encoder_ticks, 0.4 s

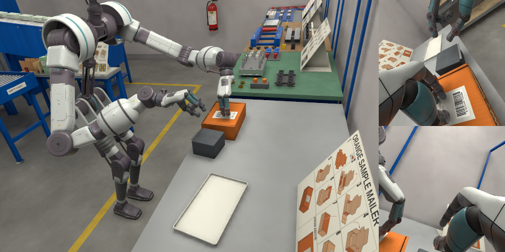R joints 25 35 -22 127 -25 -51 65, 694 -211 979, 74 5 -67, 67 -18 72, 11, tips 22 36 153, 23 81 155, 9 54 93. L joints 75 22 -54 83 72 -69 -36, 772 -48 903, 7 0 -100, -19 98 -2, 25, tips 21 -35 153, 30 -80 155, 6 -81 154. Torso joints 492. Base. Camera 1089 -1250 1565, -34 79 -51, 93 34 -10
2336,2449,1794,3498,1758,1470,2793,11,22,36,153,23,81,155,9,54,93,2903,2300,1429,2996,2863,1262,1643,25,21,-35,153,30,-80,155,6,-81,154,492,0,0,2048

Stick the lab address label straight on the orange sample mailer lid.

2337,2449,1794,3495,1759,1471,2793,12,22,36,153,23,81,154,9,54,93,2897,2297,1427,2985,2862,1270,1633,25,21,-35,153,30,-81,154,6,-81,154,491,0,0,2048
